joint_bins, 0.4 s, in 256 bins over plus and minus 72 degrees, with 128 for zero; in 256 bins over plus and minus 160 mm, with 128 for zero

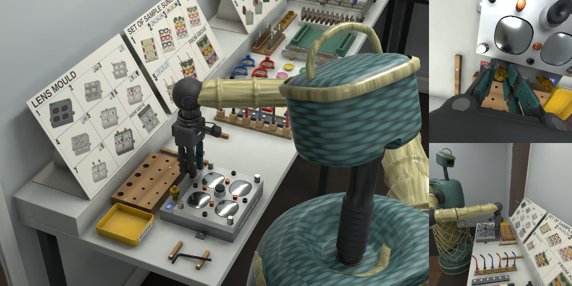R joints 92 34 89 96 -89 -89 -153, 792 -75 79, 0 0 -100, -58 82 1, 23. Torso joints 582. Base. Camera -404 477 1115, 72 -37 -59, -47 -88 -1

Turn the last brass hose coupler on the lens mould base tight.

129 128 127 128 129 129 191 0 127 128 128 128
